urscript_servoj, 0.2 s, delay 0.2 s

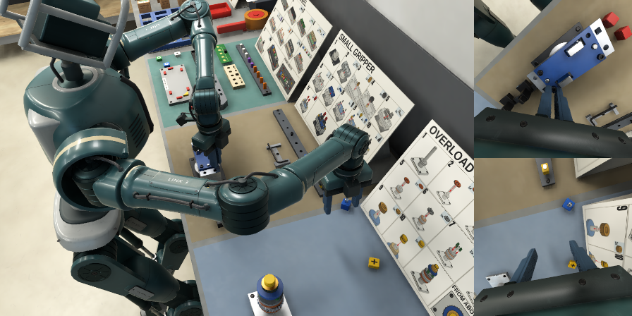R joints 98 40 -106 71 -81 82 -60, 568 -282 108, 0 -1 -100, 100 0 0, 63. L joints 101 12 -106 117 -87 73 -128, 312 -10 88, 1 0 -100, 77 63 0, 8. Torso joints 404. Base. Camera 200 -889 938, 14 71 -69, 96 -26 -7
servoj([1.7025, 0.6910, -1.8483, 1.2382, -1.4167, 1.4247, -1.0486]) # right
rq_move(110) # right
servoj([1.7670, 0.2104, -1.8543, 2.0366, -1.5121, 1.2694, -2.2339]) # left
rq_move(237) # left
set_torso([0.404])
set_base([0.000, 0.000, 0.0000])

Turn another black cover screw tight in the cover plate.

servoj([1.7027, 0.6918, -1.8483, 1.2392, -1.4168, 1.4245, -1.0483]) # right
servoj([1.7536, 0.2067, -1.8415, 2.0362, -1.5168, 1.2842, -2.6072]) # left
rq_move(255) # left
set_base([0.000, 0.000, 0.0003])
